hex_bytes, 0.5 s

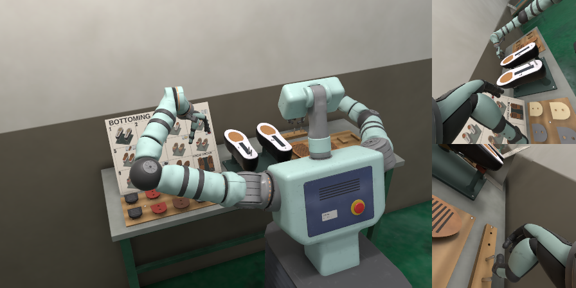R 344 850 1599, 0 100 0, -99 1 12, 7, tips 15 25 91, 15 53 92, 6 37 62. L -84 664 1186, 0 100 0, -58 0 -82, 81, tips 13 10 103, 18 -89 104, 3 -90 105. Base. Camera 913, -2 51 86, 100 4 0

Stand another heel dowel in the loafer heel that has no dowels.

7F47F28977F4801825EA8800800800800800800800800800800800800800800800000800800800800800800800800800800800800
